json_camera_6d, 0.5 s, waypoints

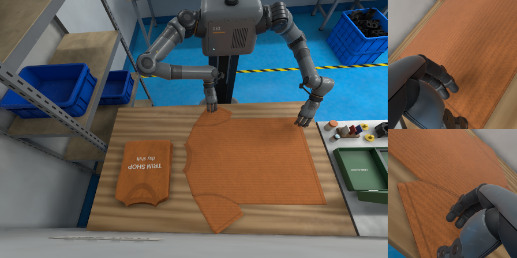R 122 -145 1117, 9 47 88, 9 87 -48, 40, tips 17 19 123, 26 75 125, 6 75 125, -15 75 121. L 612 -56 1023, 7 48 87, 44 -80 40, 40, tips 17 -19 124, 26 -75 125, 6 -75 124, -15 -76 121. Base. Camera 957, -8 -48 -87
{"right": {"position": [0.122, -0.145, 1.117], "rotation": [0.991, -0.126, -0.035, 0.094, 0.875, -0.475], "gripper": 0.040, "thumb": [0.017, 0.019, 0.123], "index": [0.026, 0.075, 0.125], "middle": [0.006, 0.075, 0.125], "ring": [-0.015, 0.075, 0.121]}, "left": {"position": [0.612, -0.056, 1.023], "rotation": [-0.895, -0.355, 0.270, 0.440, -0.802, 0.404], "gripper": 0.040, "thumb": [0.017, -0.019, 0.124], "index": [0.026, -0.075, 0.125], "middle": [0.006, -0.075, 0.124], "ring": [-0.015, -0.076, 0.121]}, "base": [0.000, 0.000, 0.000]}

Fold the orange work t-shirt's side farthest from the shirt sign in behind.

{"right": {"position": [0.121, -0.138, 1.136], "rotation": [0.991, -0.126, -0.036, 0.094, 0.876, -0.473], "gripper": 0.040, "thumb": [0.017, 0.019, 0.124], "index": [0.026, 0.075, 0.125], "middle": [0.006, 0.075, 0.125], "ring": [-0.015, 0.075, 0.121]}, "left": {"position": [0.619, -0.050, 1.044], "rotation": [-0.895, -0.355, 0.269, 0.439, -0.803, 0.403], "gripper": 0.040, "thumb": [0.017, -0.018, 0.124], "index": [0.026, -0.075, 0.125], "middle": [0.006, -0.075, 0.124], "ring": [-0.016, -0.076, 0.121]}, "base": [0.000, 0.000, 0.000]}
